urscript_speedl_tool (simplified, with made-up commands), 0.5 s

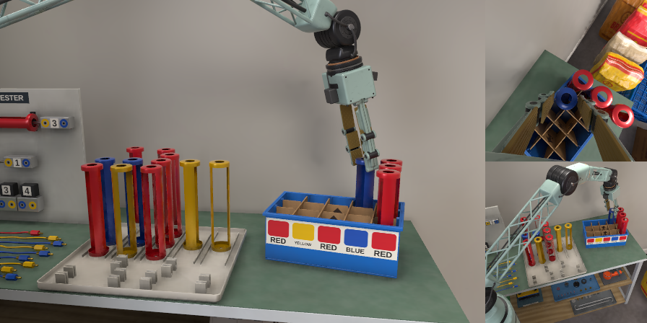R 316 256 1178, 26 96 7, 26 0 -97, 64. Base. Camera 1311, 0 22 98, 100 1 0

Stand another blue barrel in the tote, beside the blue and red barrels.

speedl(in_tool([0.008, 0.000, -0.029, 0.00, 0.00, 0.00]), a=5)
rq_move(155)
set_base([0.000, 0.000, 0.000])
